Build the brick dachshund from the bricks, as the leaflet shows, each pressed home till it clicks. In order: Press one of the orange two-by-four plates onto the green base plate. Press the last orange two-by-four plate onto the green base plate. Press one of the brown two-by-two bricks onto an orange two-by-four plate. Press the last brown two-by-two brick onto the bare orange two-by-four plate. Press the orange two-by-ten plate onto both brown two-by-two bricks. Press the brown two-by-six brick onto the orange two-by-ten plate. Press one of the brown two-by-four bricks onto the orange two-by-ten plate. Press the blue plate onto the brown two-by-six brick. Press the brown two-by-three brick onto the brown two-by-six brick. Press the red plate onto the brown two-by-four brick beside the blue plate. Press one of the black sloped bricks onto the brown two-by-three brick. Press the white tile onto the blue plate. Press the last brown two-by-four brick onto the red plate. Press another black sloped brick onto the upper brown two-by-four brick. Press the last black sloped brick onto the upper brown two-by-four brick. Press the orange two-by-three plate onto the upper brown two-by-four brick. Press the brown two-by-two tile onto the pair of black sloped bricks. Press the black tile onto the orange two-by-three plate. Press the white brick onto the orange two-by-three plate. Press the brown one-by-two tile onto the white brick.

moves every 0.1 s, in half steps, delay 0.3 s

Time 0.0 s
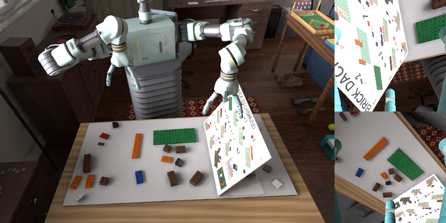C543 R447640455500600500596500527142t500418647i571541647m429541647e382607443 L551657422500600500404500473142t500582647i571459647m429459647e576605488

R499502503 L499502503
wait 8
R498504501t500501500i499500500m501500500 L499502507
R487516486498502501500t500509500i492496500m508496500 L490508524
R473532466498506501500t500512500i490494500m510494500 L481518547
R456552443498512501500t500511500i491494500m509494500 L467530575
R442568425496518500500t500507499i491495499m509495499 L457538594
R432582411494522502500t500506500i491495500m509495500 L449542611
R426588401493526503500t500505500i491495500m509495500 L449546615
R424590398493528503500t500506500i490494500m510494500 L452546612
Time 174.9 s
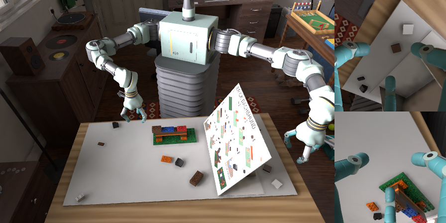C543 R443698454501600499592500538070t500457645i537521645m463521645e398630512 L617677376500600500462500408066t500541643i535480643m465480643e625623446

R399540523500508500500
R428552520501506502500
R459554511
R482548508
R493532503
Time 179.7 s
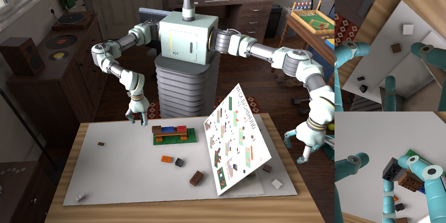C543 R462693441500600500600500507044t500457645i522509650m479509650e417630493 L617678376500600500462500408066t500541643i535480643m465480643e625623446

R508520499498502501500
hold
R499506503
hold
hold
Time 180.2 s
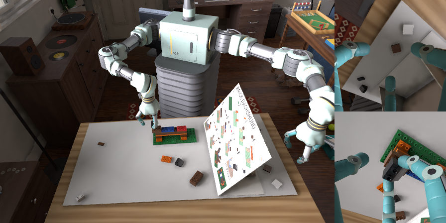C543 R471694437500600500600500504044t500457645i522509650m479509650e423632489 L617677376500600500462500408066t500541643i535480643m465480643e625623446

hold
R501506502504498498500
R500510500506494498500
R500514500
R498514501
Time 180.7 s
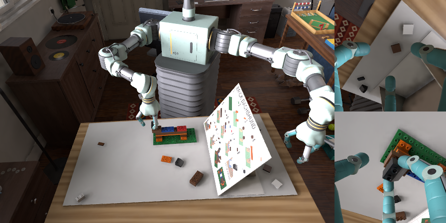C543 R471695437500600500600500504044t500457645i522509650m479509650e423632489 L617677376500600500462500408066t500541643i535480643m465480643e625623446

R499510503
R501508502
R501506502
R501506502
R497504503
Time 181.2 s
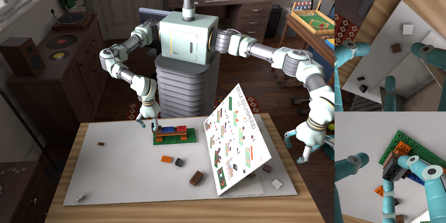C543 R471697437501600502600499507044t500457645i522509650m479509650e424633489 L617677376500600500462500408066t500541643i535480643m465480643e625623446

R498506505
R498508505
R499512503
R499512503
hold
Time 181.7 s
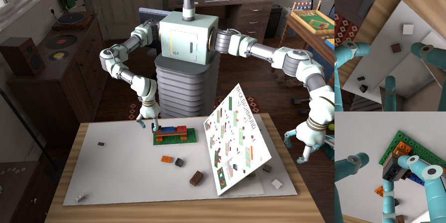C543 R471698437501600502600499507043t500457645i522509650m479508650e424634489 L617677376500600500462500408066t500541643i535480643m465480643e625623446

hold
hold
Ri509505500m491505500
Ri508505500m493504499
Ri508505500m493504499
Ri507506499m493505499
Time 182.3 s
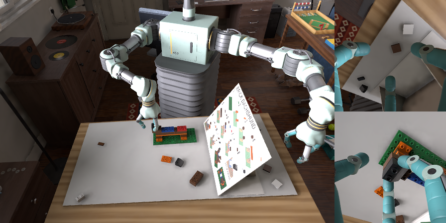C543 R471698437501600502600499507045t500457645i523509650m479509649e424634489 L617677376500600500462500408066t500541643i535480643m465480643e625623446

Ri505506498m493506499
Rm494506499
Ri502503498
Rm498503499
hold
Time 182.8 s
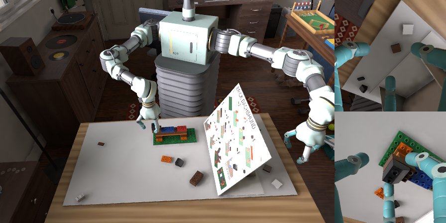C543 R471699437501600502600499507062t500457645i533518648m468517648e424635489 L617677376500600500462500408066t500541643i535480643m465480643e625623446

hold
R500488504t500506494i497499490m503498490
R500476504498500501500t500511490i493497486m506496486
R500466504496500502500t500511489i494497488m506497488
R499466503t500509493i492496494m508496494
R499476503i491495498m509495498
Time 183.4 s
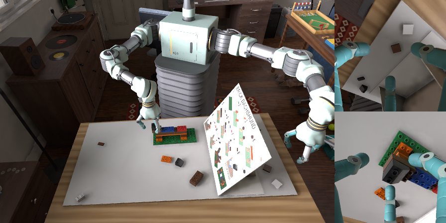C543 R471697437501600502600499507054t500464640i530517639m470517638e424633489 L617677376500600500462500408066t500541643i535480643m465480643e625623446

R499488503498500501500i489494500m511494500
Rt500503499i489494500m511494500
Rt500505500i495497500m505497500
Rt500510500i495497499m505497499
R499502503500496500500t500512500
